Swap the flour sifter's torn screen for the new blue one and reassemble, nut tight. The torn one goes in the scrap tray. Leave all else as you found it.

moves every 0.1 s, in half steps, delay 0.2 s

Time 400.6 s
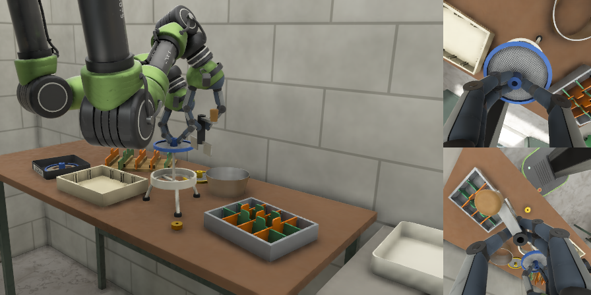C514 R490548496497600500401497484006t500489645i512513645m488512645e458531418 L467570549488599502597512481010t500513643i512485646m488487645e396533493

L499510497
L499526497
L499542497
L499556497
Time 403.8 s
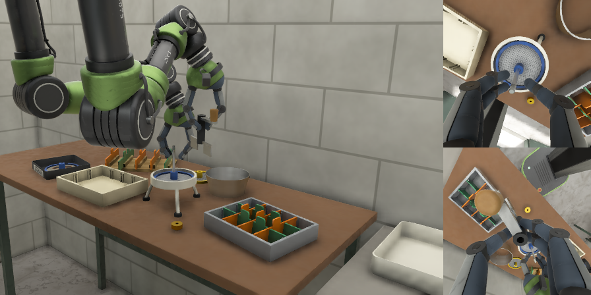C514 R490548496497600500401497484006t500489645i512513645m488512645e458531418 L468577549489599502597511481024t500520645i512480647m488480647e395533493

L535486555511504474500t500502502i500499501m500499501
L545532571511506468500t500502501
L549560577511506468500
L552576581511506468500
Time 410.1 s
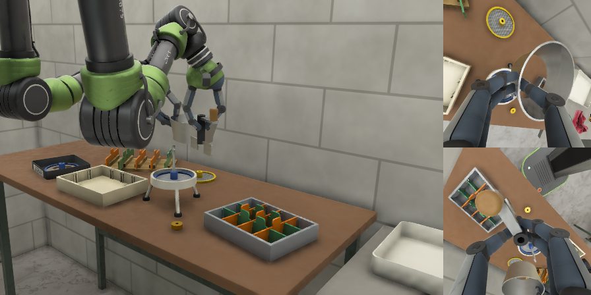C514 R490548496497600500401497484006t500490644i512513645m488512646e458531418 L459559561545587517588460474000t500507644i512494645m488494646e384533476

L468592473
L486588487
L495570496
L497550496
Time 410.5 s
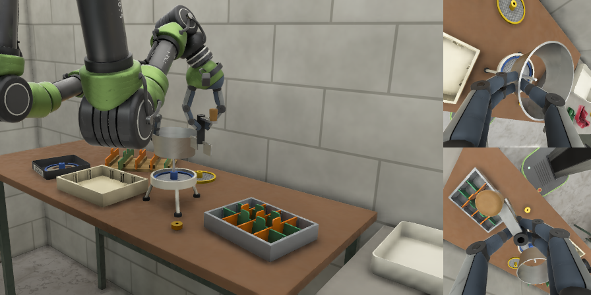C514 R490548496497600500401497484006t500490644i512513645m488512646e458531418 L450574554547587516587458474000t500507644i512494645m488494646e382531467

L497526496
hold
hold
hold
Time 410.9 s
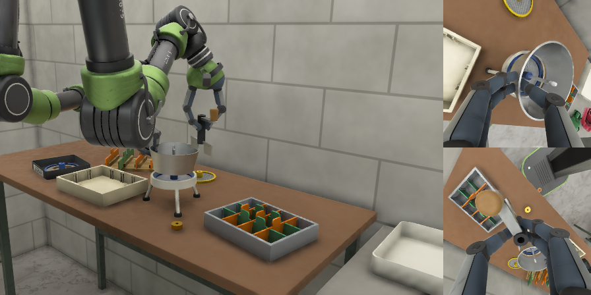C514 R490548496497600500401497484006t500490644i512513645m488512646e458531418 L450581554547587516587458474000t500507644i512494645m488494646e382531467

hold
L498506499498500495500
L498514499498500490500
L496522498
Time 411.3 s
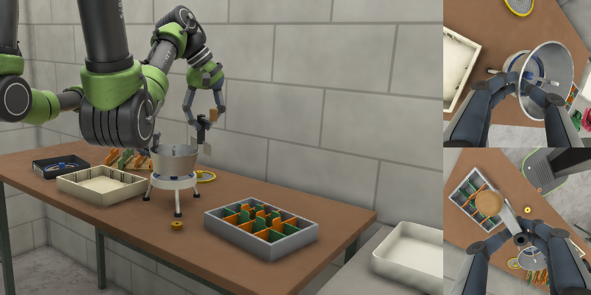C514 R490548496497600500401497484006t500490644i512513645m488512646e458531418 L450581554547587516587457474000t500507644i512494645m488494646e382531467

L497522496
L499522497
L499520497
L499514497
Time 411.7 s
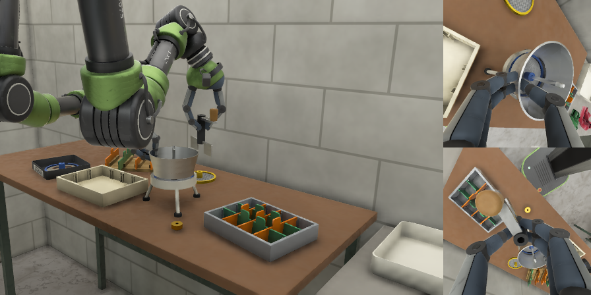C514 R490548496497600500401497484006t500490644i512513645m488512646e458531418 L449585554550585515585454474000t500507644i512494645m488494646e383531468

hold
hold
Lt500470480i500523488m500526484
hold
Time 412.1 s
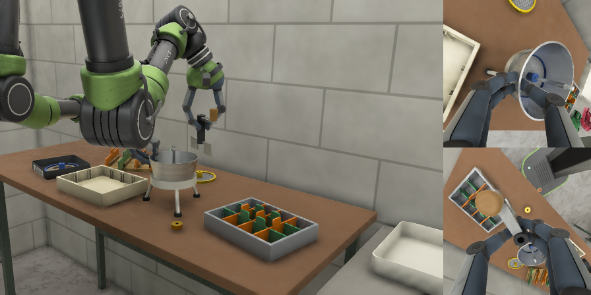C514 R490548496497600500401497484006t500490644i512513645m488512646e458531418 L449588554550585515585454474000t500507644i512494645m488494646e383531468

L499500497t500477486i500517491m500520489
Lt500492496i500506497m500507497
L499498497t500501500i500499500m500499500
L499498497500500500500t500501500i500498500m500498500
Lt500502500i500497500m500497500
Lt500503499i500496500m500496500
R498498499 L499496497t500510500i500489501m500489501
R493500510 L499482497m500491501
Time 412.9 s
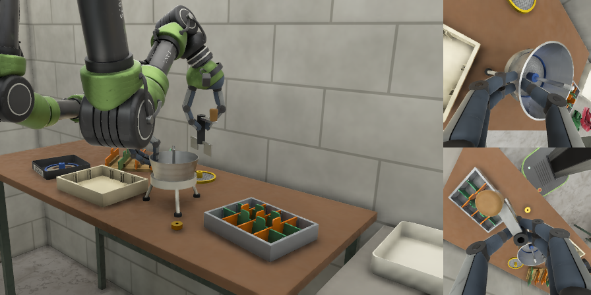C514 R490548496497600500401497484006t500490644i512513645m488512646e458531418 L449588554550585515585454474002t500511645i512492646m488491646e383531468

R488502525500498500500 L498464499
R479504543500496500500 L495440502
R473506560500494500500 L488424507502498501500
R464508578500492500500 L468424524502488505500
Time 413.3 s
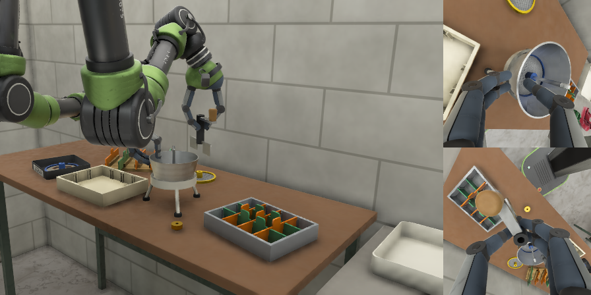C514 R489548498497600500401497484006t500490644i512513645m488512646e458530421 L449584554550585516585454474021t500520645i512482647m488482647e383531467

R458510595500490500500 L445434544503476513500
R453510604500490500500 L424450565503466517500
R452510608500490500500 L410458574504462520500
R449510609500490500500 L405464580504462520500
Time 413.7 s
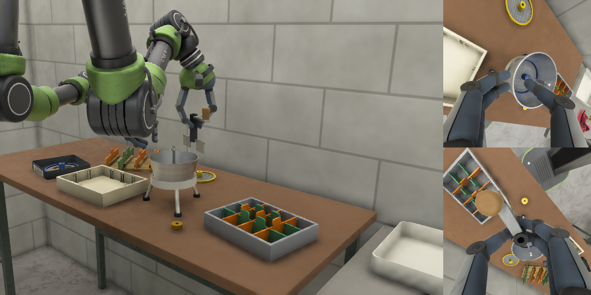C514 R483550513497600499402497479006t500490644i512513645m488512646e457526432 L443572559545587521589459481022t500520645i512481647m488481647e384531467

R449510609500490500500 L403464579504462520500
R451510605500490500500 L405466580504462520500
R454510598500490500500 L408468575504462520500
R461508583 L418470567504466520500
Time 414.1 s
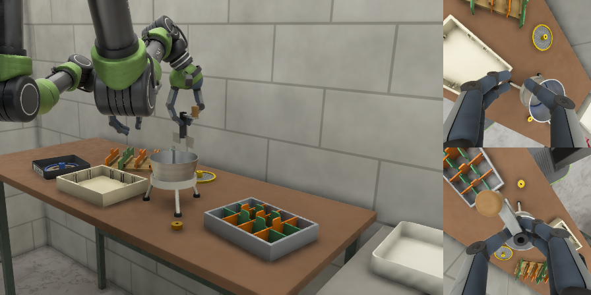C514 R474553533497600497404497473006t500490644i512513645m488512646e455518448 L426566574529591531595469502022t500520645i512481647m488481647e387532472

R468506569503494499500 L432474556504470515500
R476504548503496499500 L449480540503478513500
R483502534502496501500 L465486525503484508500
L481492511
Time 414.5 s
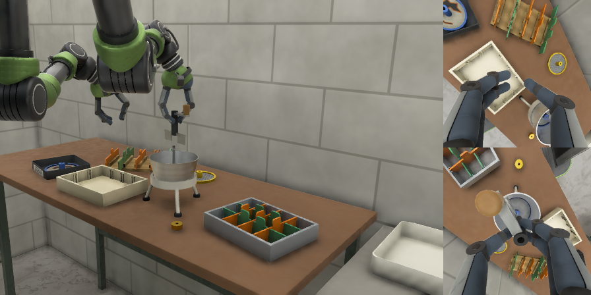C514 R467555549498600497405497468006t500490644i512513645m488512646e453510459 L411561587511592536595480523022t500520645i512481647m488481647e388533478

R497498505 L492494503
L498496499
hold
hold
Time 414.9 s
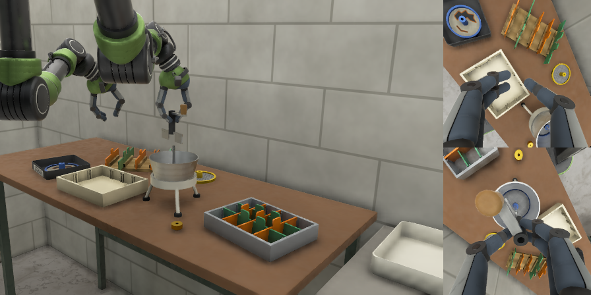C514 R466555551497600497406497467006t500490644i512513645m488512646e452508461 L408560589508592537595481526022t500520645i512481647m488481647e388533480

R503510495
R504522491
R507532490
R507532490
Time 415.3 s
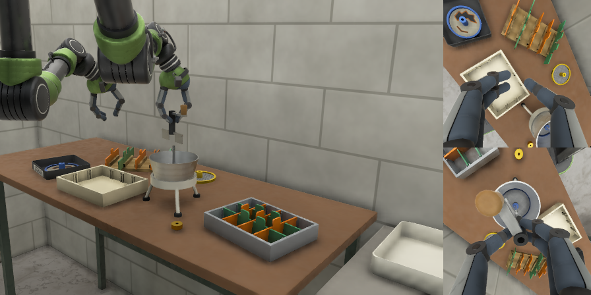C514 R466557551497600497406497467006t500490644i512513645m488512646e453509460 L408560589508592537595481526022t500520645i512481647m488481647e388533480

R505528494
R503522495
R500516496
R499514497
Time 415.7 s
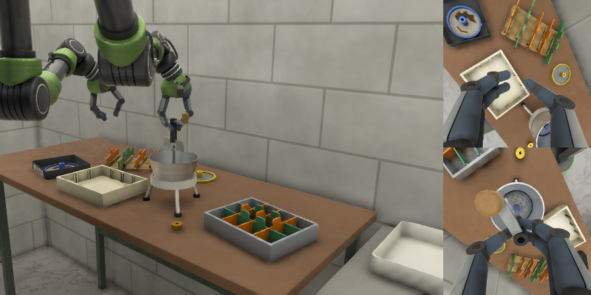C514 R467562550497600497406496467006t500490644i512513645m488512646e453510459 L408560589508592537595481526022t500520645i512481647m488481647e388533480

R499512497
R499510497
R500506496
hold
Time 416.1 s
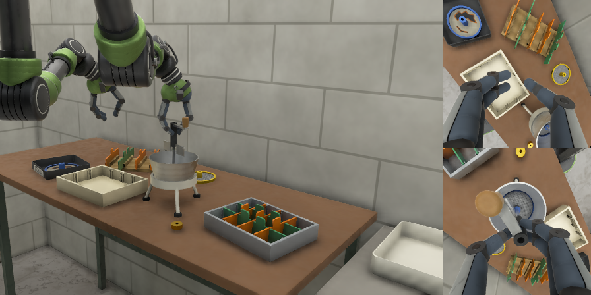C514 R467565550497600497406497467006t500490644i512513645m488512646e453510459 L408560589508592537595481526022t500520645i512481647m488481647e388533480

hold
Rt500528483m500475487
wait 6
R499510497
R499524497
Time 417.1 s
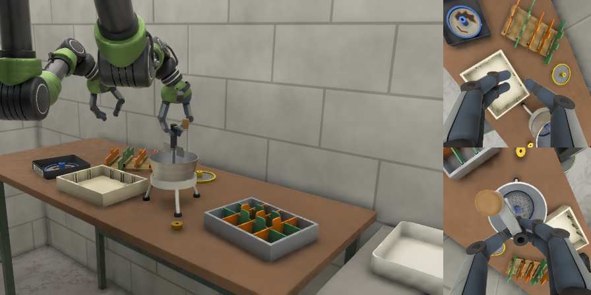C514 R467565550497600497406497467006t500490644i512513645m488512646e453510459 L408560589508592537595481526022t500520645i512481647m488481647e388533480

R500542496
R500552496
R500558496
R499558497
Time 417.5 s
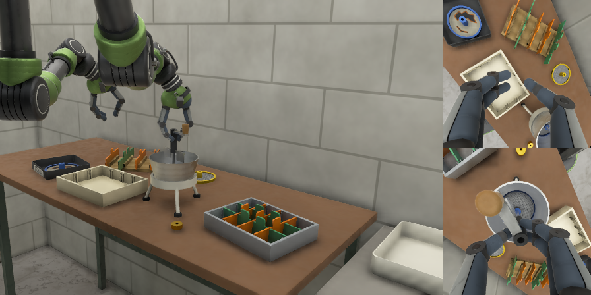C514 R467571550497600497406496467006t500490644i512513645m488512646e453510459 L408560589508592537595481526022t500520645i512481647m488481647e388533480

R499550497
R500540496
R500530496
R501524498
